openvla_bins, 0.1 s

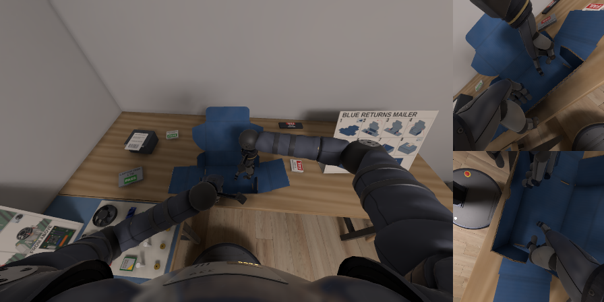R 132 118 673, 66 62 42, -67 23 70, 0, tips 30 83 88, 29 146 94, 5 40 64, -10 38 59, -21 38 54. L -33 173 611, 0 67 75, -13 74 -66, 40, tips 15 -19 125, 21 -74 125, 4 -74 125, -12 -75 121, -28 -77 109. Base. Head -1 52. Camera 664, 0 -61 -79

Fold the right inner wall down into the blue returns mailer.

128 128 128 128 128 128 0 128 128 128 127 126 130 128 128 128 128 128 128 128 128 128 126 118 121 130 133 134 107 128 128 128 128 128 128 128 128 128 128 128 128 128 128 128 128 128 128 128 128
